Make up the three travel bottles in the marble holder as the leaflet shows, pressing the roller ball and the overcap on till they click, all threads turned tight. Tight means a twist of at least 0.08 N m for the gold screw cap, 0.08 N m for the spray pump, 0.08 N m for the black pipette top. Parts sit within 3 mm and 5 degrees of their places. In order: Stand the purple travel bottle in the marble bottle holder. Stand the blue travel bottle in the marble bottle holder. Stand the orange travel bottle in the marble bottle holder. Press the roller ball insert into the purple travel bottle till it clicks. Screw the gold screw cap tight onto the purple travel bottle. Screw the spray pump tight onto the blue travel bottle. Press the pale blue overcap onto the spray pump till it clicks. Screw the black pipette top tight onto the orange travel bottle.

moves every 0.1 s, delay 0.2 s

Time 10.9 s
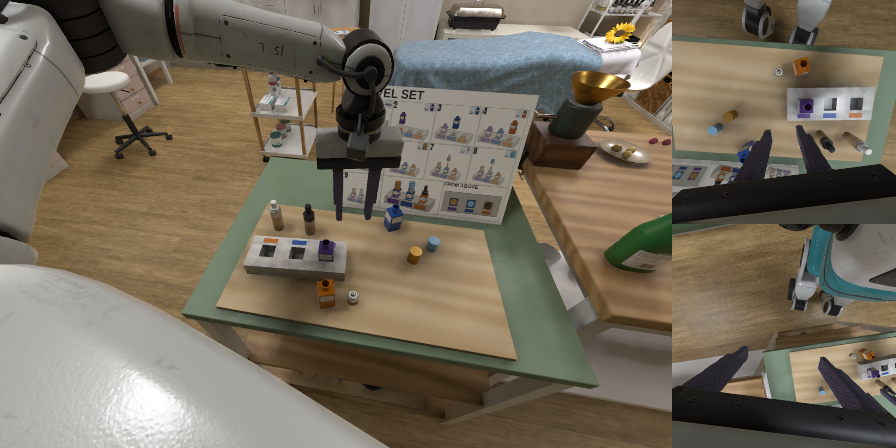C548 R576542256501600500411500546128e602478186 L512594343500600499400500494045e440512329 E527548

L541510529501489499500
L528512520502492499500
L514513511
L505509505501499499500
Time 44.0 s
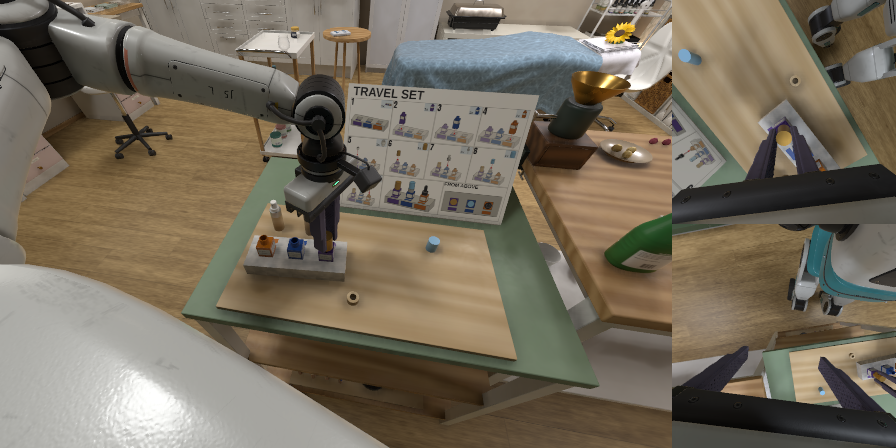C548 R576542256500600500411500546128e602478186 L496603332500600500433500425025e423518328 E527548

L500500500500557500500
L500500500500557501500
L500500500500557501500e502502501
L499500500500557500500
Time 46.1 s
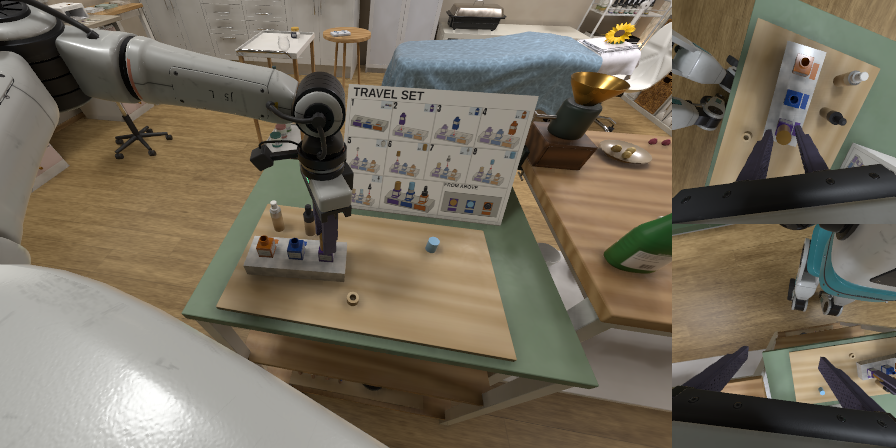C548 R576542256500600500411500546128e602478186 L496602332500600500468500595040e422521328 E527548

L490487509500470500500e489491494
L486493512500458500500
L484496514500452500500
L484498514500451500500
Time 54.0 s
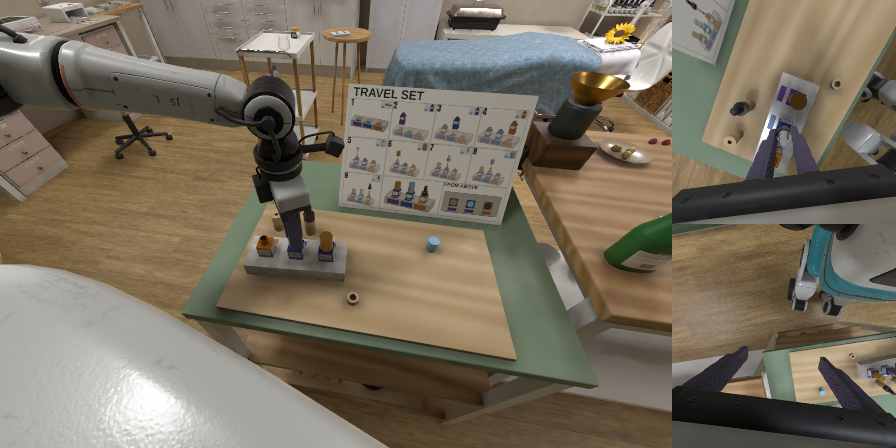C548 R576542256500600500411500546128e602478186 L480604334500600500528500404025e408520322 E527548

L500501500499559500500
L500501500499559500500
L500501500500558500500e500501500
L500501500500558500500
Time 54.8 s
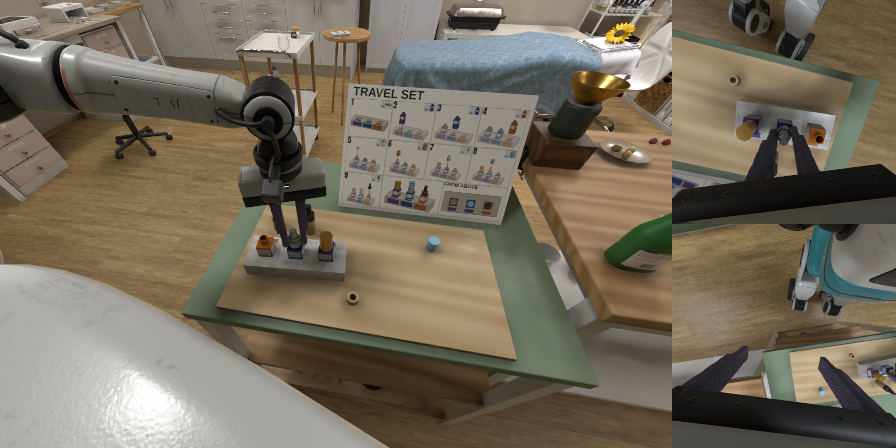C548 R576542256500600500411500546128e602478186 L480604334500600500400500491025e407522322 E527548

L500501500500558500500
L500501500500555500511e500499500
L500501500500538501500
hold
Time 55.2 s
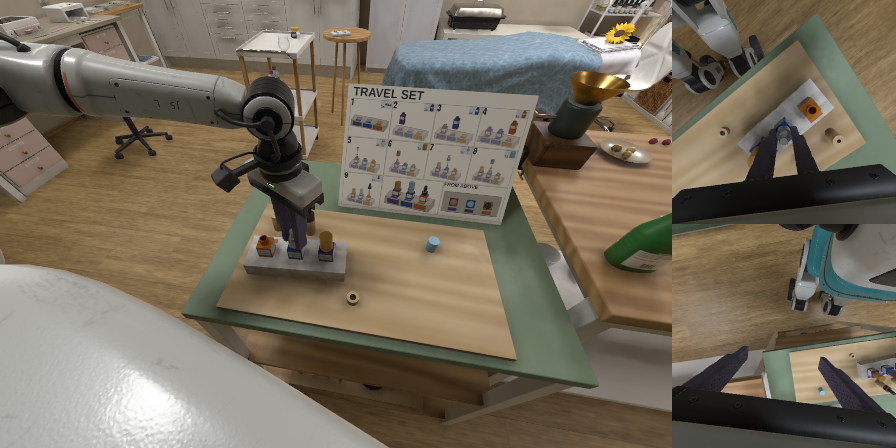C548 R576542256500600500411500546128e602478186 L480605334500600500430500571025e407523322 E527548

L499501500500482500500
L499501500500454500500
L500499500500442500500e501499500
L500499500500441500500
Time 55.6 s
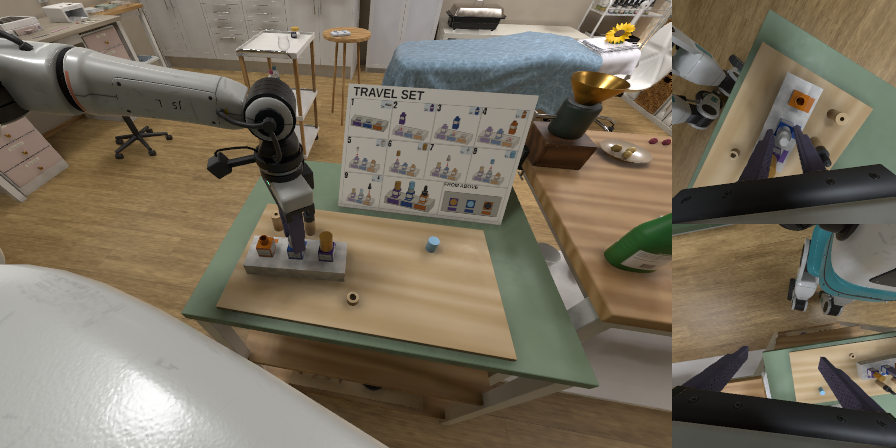C548 R576542256500600500411500546128e602478186 L480605334500600500447500585036e407523322 E527548

L500500500500441500500e499496499
L500500500500440500500
L501500500500440500500
L500500500500441500500
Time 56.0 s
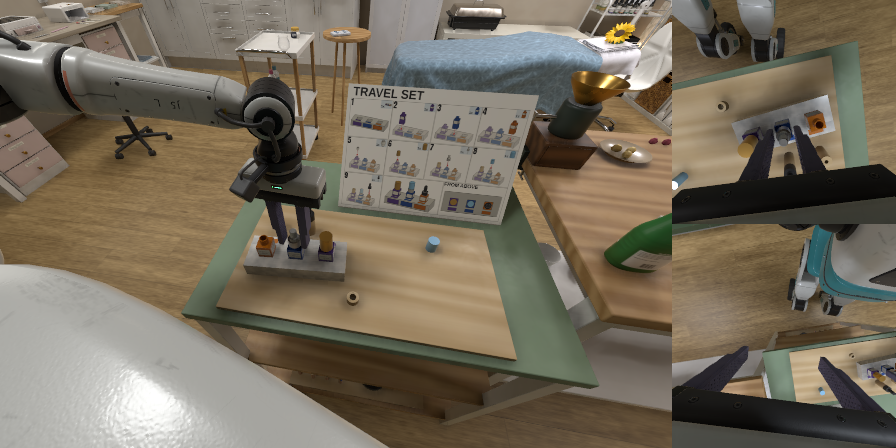C548 R576542256500600500411500546128e602478186 L480605334500600500401500513036e407522322 E527548

L500500500500441500500e502497500
L500500500500441500500
L500500500500441500500
L499500500500441500500e499497499
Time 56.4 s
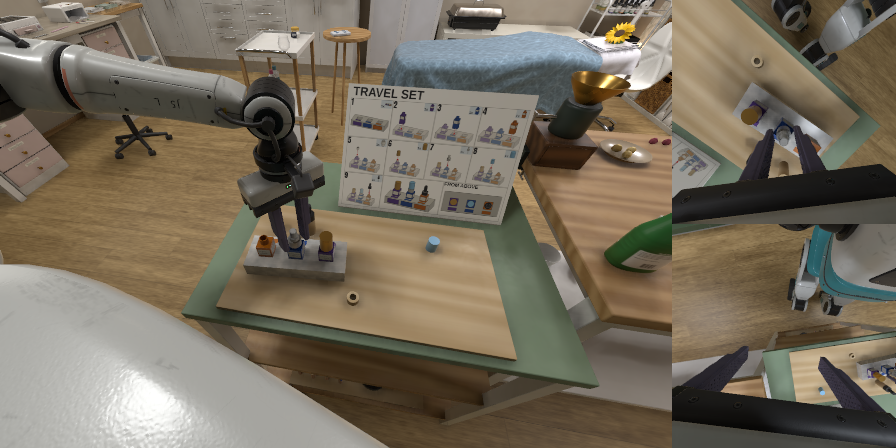C548 R576542256500600500411500546128e602478186 L480605334500600500428500430036e407521322 E527548

L500500500500440500500
L500500500500440500500
L500500500500441500500e502498500
L500500500500445500484
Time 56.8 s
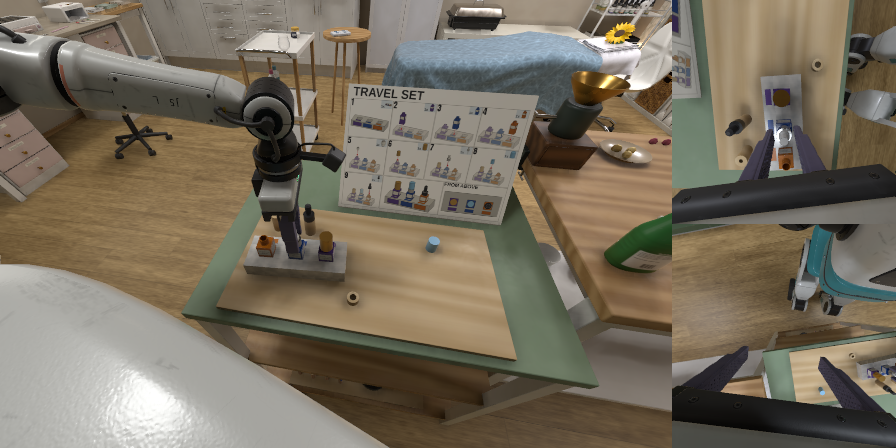C548 R576542256500600500411500546128e602478186 L480605334500600500510500400036e407521322 E527548

L500500500501462500500
L500500500500481501500
L500500500500493500500
hold
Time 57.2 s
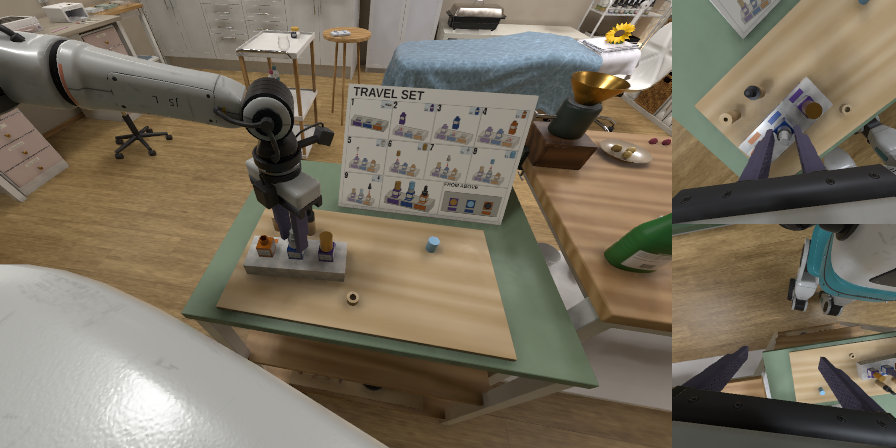C548 R576542256500600500411500546128e602478186 L480605334500600500576500435036e407520322 E527548

L500500500500500500500
hold
hold
hold
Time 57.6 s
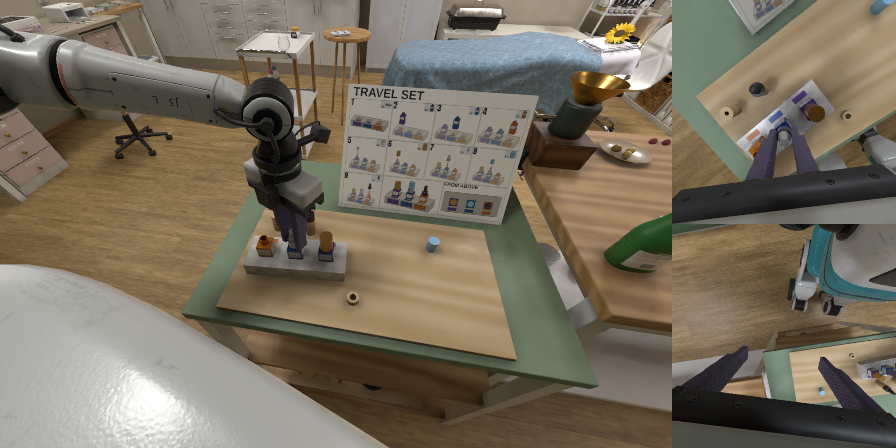C548 R576542256500600500411500546128e602478186 L480605334500600500580500440025e408520322 E527548

L500500500500525500500
L500500500500550500500e500500500
L500500500500558500500
L500500500500559500500
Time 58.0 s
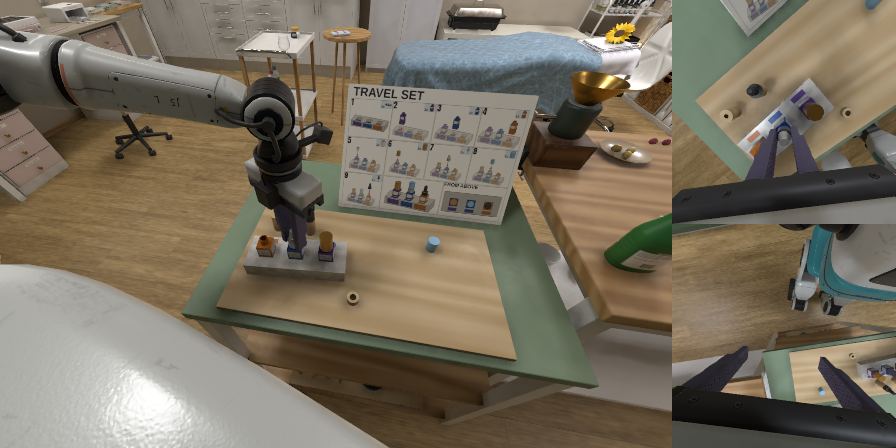C548 R576542256500600500411500546128e602478186 L480605334500600500570500428025e408520322 E527548

L500500500500560500500e500501500
L500500500499559500500
L500500500499559500500
L500500500500559500500e499501500
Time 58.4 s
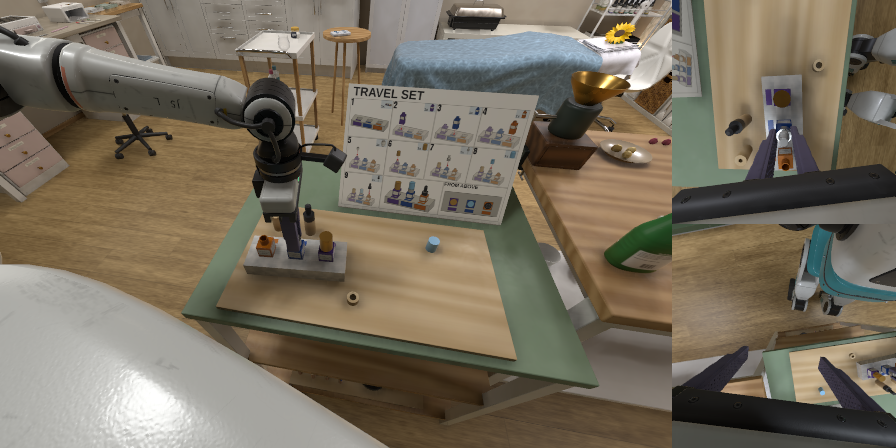C548 R576542256500600500411500546128e602478186 L480605334500600500488500401025e408521322 E527548

L500500500500560500500
L500500500500560500500
L500501500500559500500e500501500
L499500500500559500500
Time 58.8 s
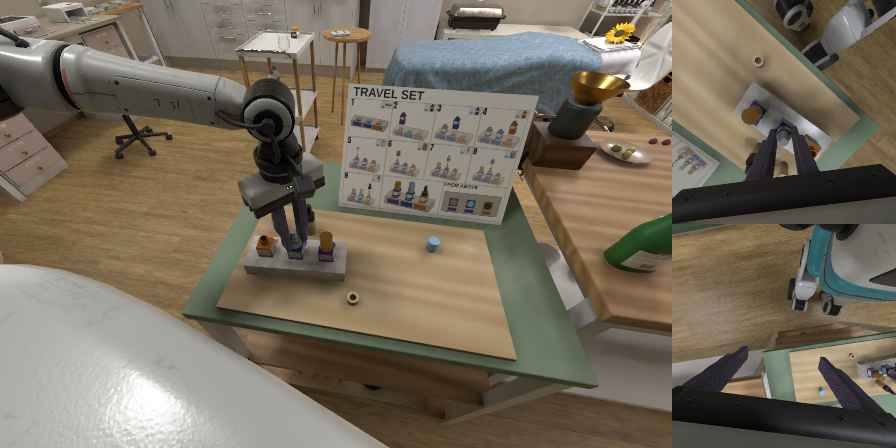C548 R576542256500600500411500546128e602478186 L480605334500600500415500447025e407522322 E527548

L499500500500559500500
L499501500500559501500e502501501
L500500500500560501500
L500500500500556501511
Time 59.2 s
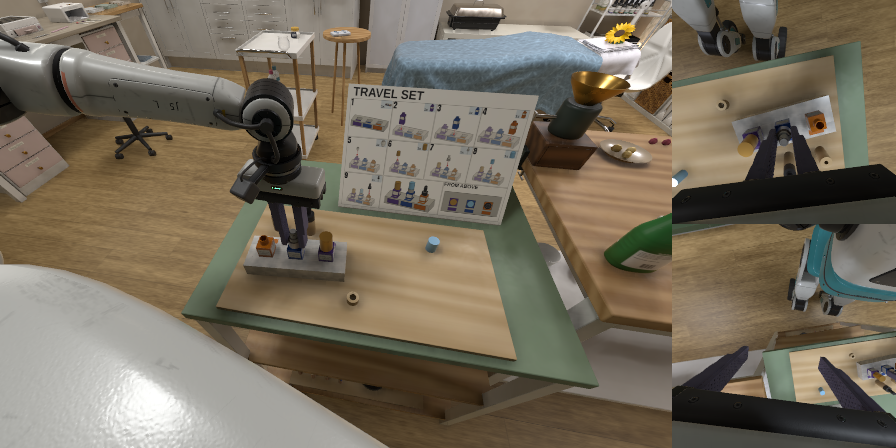C548 R576542256500600500411500546128e602478186 L480605334501600500406501533025e406523322 E527548

L500500500500538500500
L499500500
L499500500500483500500e502497500
L500500500500457501500
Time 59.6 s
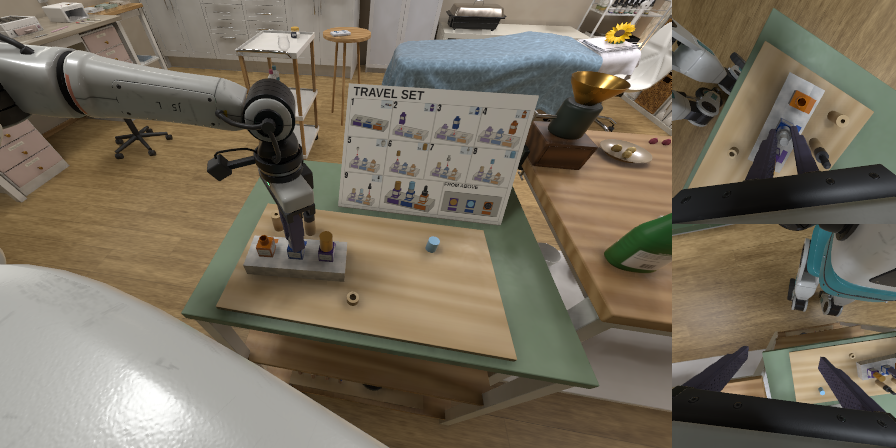C548 R576542256500600500411500546128e602478186 L480605334500600500455500589025e407524322 E527548

L500500500500445500500
L500500500500443500500e499497499
L500500500500443500500
L501500500500443500500
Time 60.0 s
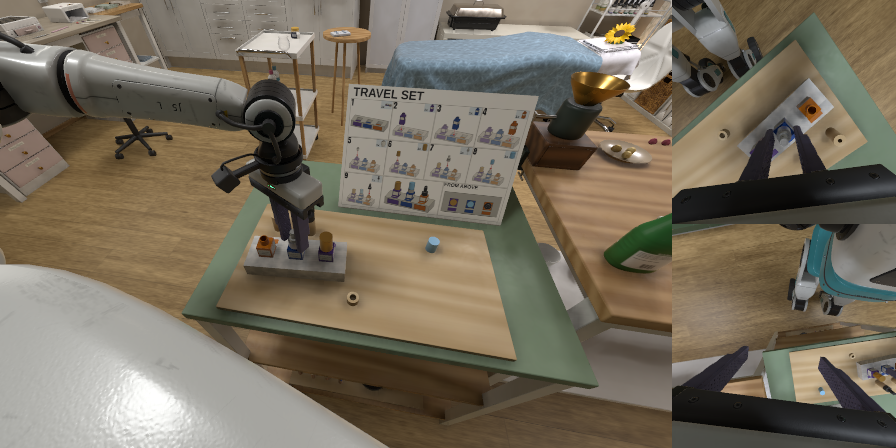C548 R576542256500600500411500546128e602478186 L480605334500600500418500557036e407523322 E527548

L500500500500443500500e501498500
L500500500500443500500
L500500500500443500500
L500500500500443500500e501497500
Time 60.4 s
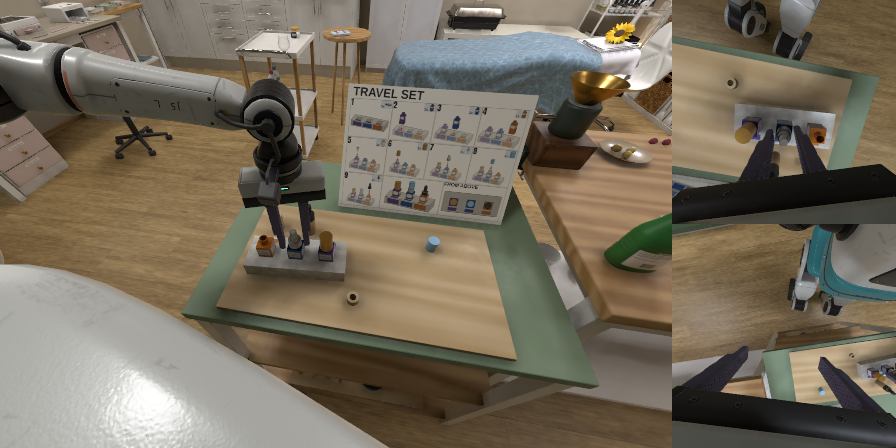C548 R576542256500600500411500546128e602478186 L480605334500600500403500474036e407522322 E527548

L500500500500443500500
L500500500500443500500
L500500500500443500500e502498500
L500500500500443500500
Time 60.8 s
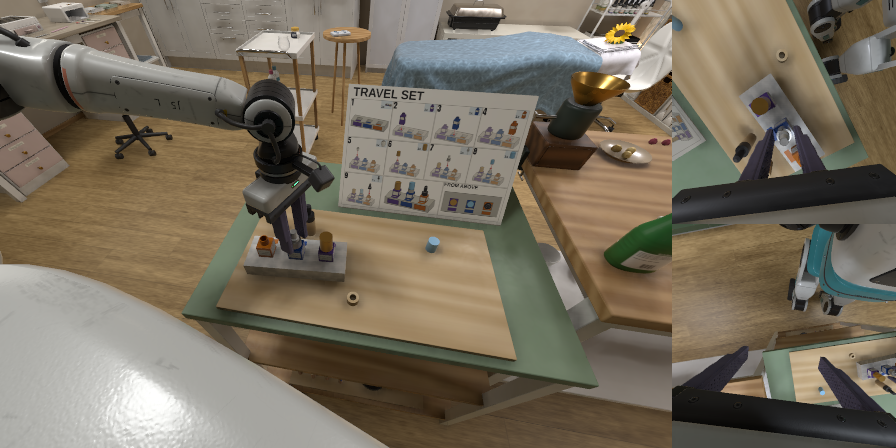C548 R576542256500600500411500546128e602478186 L480605334500600500457500410036e407521322 E527548

L500500500500443500500
L500500500500443500500e501498500
L500500500500443500500
L500500500500446500484
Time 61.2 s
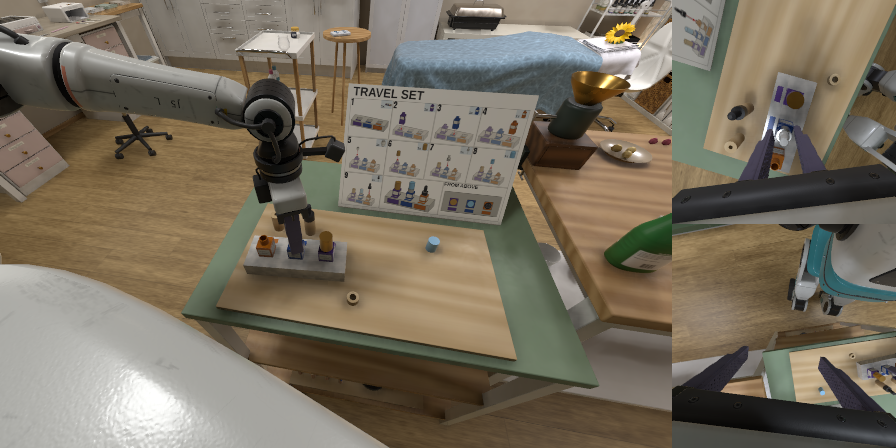C548 R576542256500600500411500546128e602478186 L480605334500600500541500409036e407521322 E527548

L500500500500463500500e502498500
hold
L500500500501517500500
L500500500500544500500
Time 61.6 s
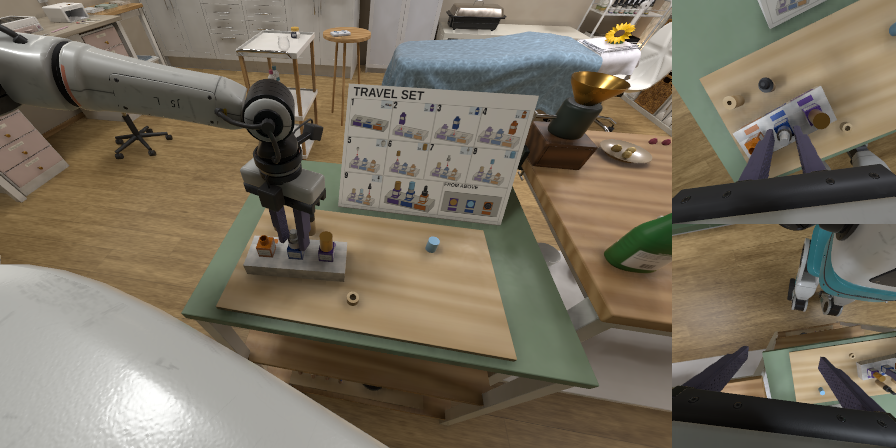C548 R576542256500600500411500546128e602478186 L480605334500600499592500460036e408520322 E527548

L500500500500555500500e500501500
L500500500500557500500
L500500500500557500500
L500500500500557500500e499501500
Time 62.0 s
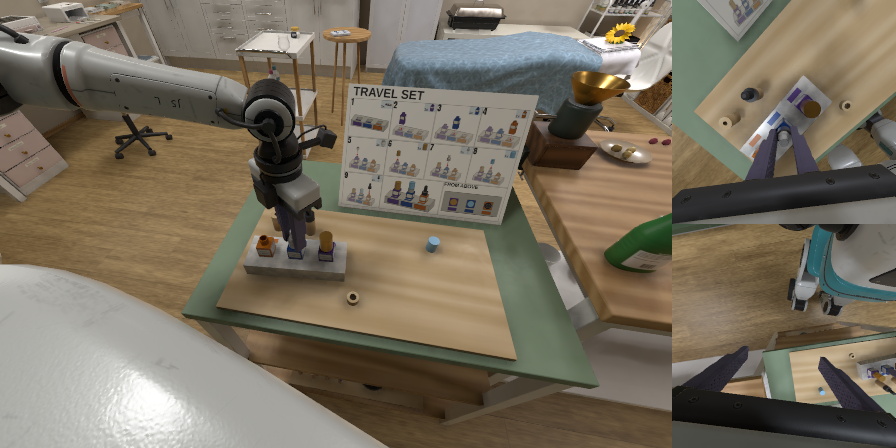C548 R576542256500600500411500546128e602478186 L480605334500600500561500420025e408520322 E527548

L500500500500557500500
L500500500500557500500
L500500500499557500500e499501500
L500500500500557500500
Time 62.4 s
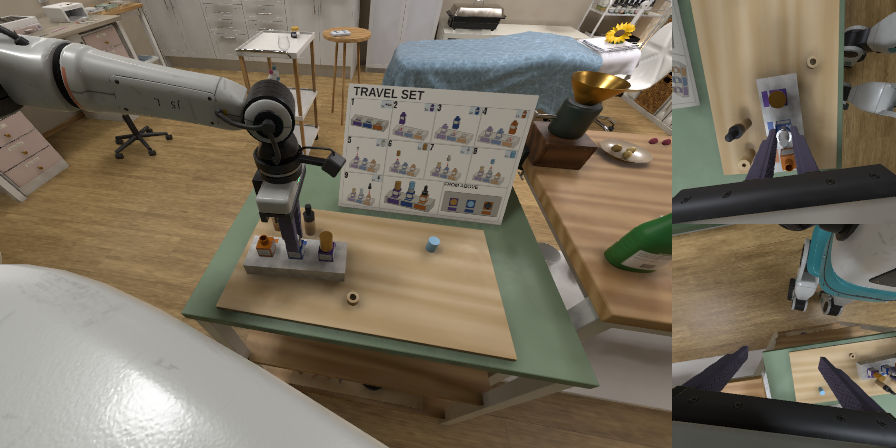C548 R576542256500600500411500546128e602478186 L480605334500600500479500402025e407521322 E527548

L500500500500557500500
L500500500500557500500e500500500
L499500500500557500500
L499500500500557500500
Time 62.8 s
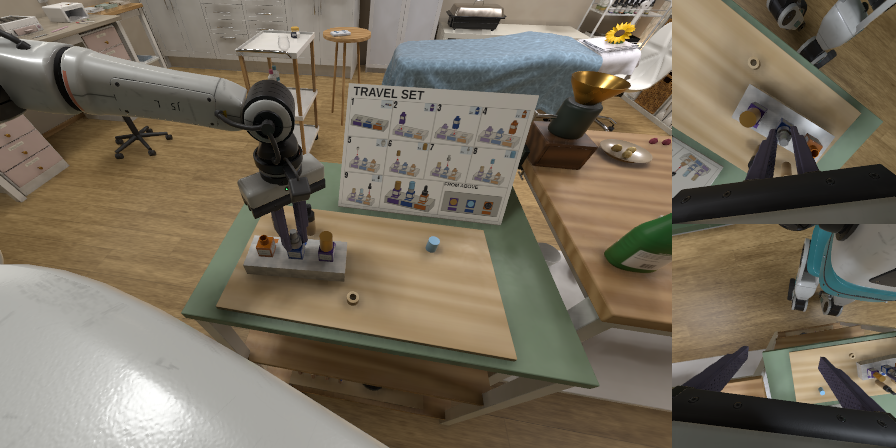C548 R576542256500600500411500546128e602478186 L480605334500600500412500452025e407522322 E527548

L500500500500557501500e501500501
L500500500500557501500
L500500500500558501500
L500500500500555500500e500500500
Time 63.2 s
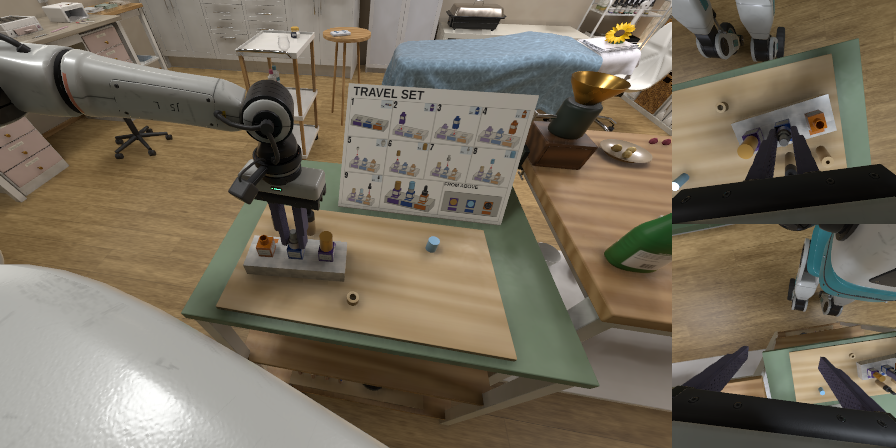C548 R576542256500600500411500546128e602478186 L480605334500600500407500536025e407523322 E527548

L500500500500538500500
L500500500500519500500
L500500500500508500500
hold
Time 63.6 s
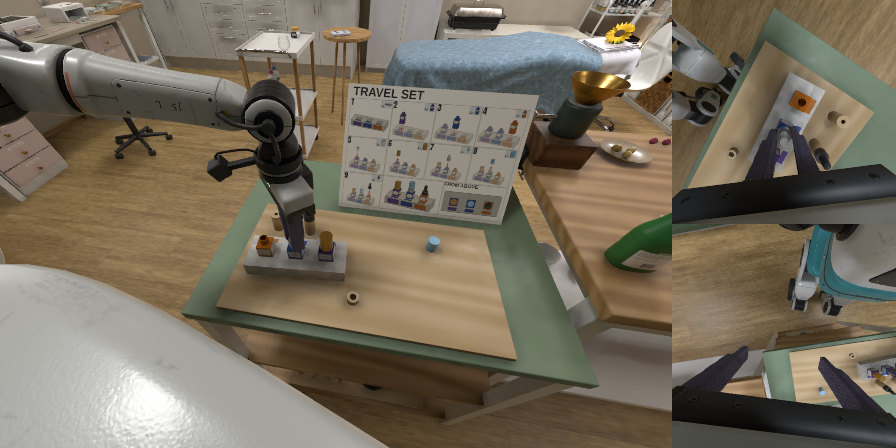C548 R576542256500600500411500546128e602478186 L480605334500600500455500589026e407523322 E527548

hold
L500500500500500500515
hold
hold
hold
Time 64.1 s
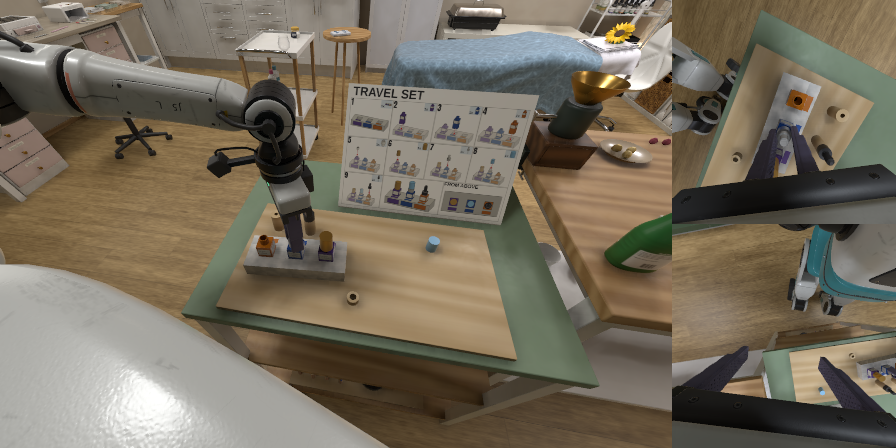C548 R576542256500600500411500546128e602478186 L480605334500600500461500592025e407523322 E527548

hold
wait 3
L500492500
L500483500
L502473500500499500500
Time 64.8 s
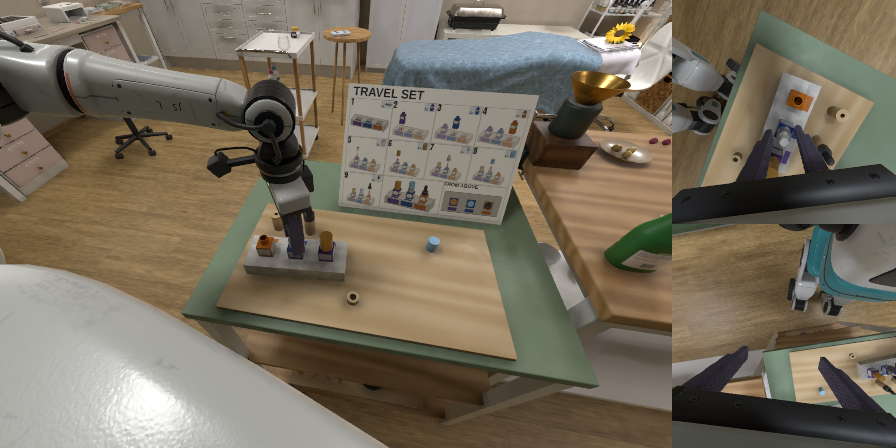C548 R576542256500600500411500546128e602478186 L480605334500600500461500592040e407523322 E527548

L506468501500497500500
L521477503500490500500
L536491504500483500500e536487514
L549504506500478500500e549489517
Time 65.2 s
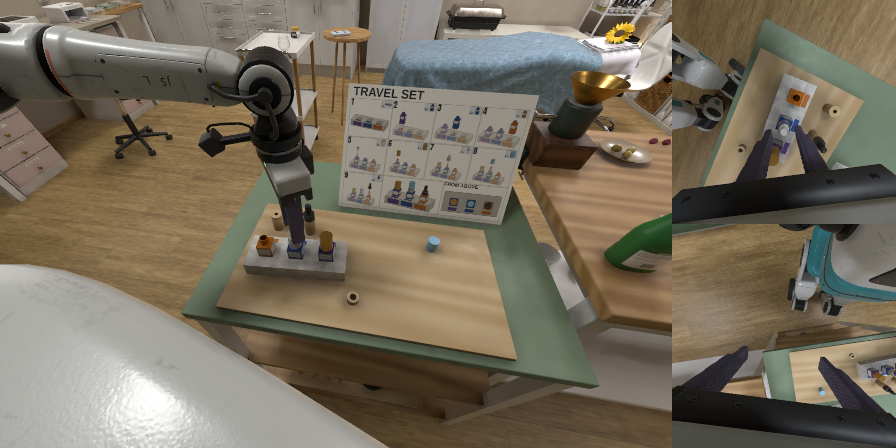C548 R576542256500600500411500546128e602478186 L481595334500600500459500591040e407520322 E527548

L556512507500475500500e558495517
L558516507500473500500e561501514
L559516507500473499500e560504509
L559516507501473499500e559506504
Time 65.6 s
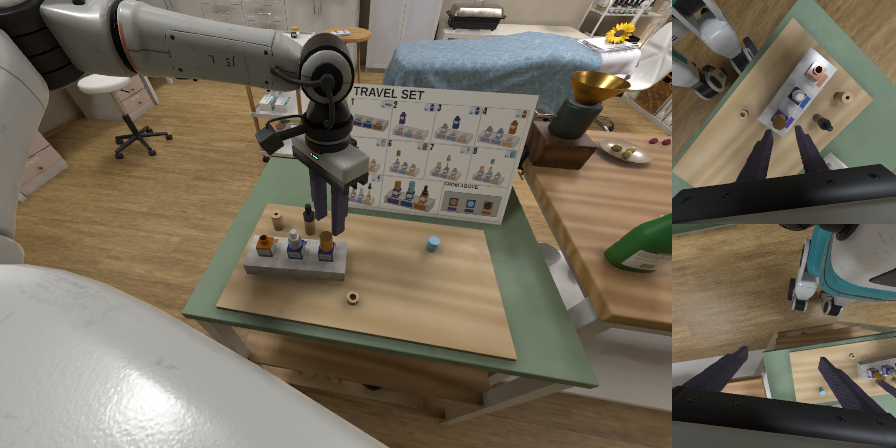C548 R576542256501600500411500546128e602478186 L501595336499600500433500574040e427515328 E527548

L559516507501473499500e558508499
L559516508501473499500
L558516508501473499500
L556516507500474499500
